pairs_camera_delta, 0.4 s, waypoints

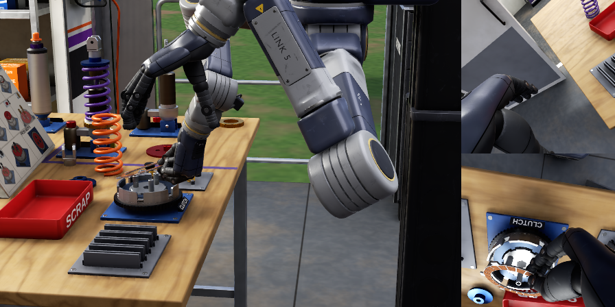R -141 26 1634, -74 19 64, 27 96 1, 0, tips 15 40 124, 24 52 126, 7 53 124, -10 43 56, -22 42 51. L -84 -49 1121, 1 96 29, 99 3 -14, 96, tips 15 12 123, 21 -106 124, 4 -106 125, -13 -107 122, -28 -104 102. Base. Camera 603, -1 -96 -29

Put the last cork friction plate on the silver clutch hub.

R: position x=+0 y=+15 z=+3 rotation rx=-2.3 ry=+0.4 rz=+0.2 thumb thumb_x=+3 thumb_y=+22 thumb_z=-10 index index_x=-3 index_y=-12 index_z=-5 middle middle_x=-1 middle_y=-9 middle_z=-5 ring ring_x=+0 ring_y=+0 ring_z=+0 little little_x=+0 little_y=+0 little_z=+0 | L: position x=+0 y=+0 z=+0 rotation rx=+0.0 ry=+0.0 rz=+0.1 | base forward=+0 left=+0 turn_left=+0.0
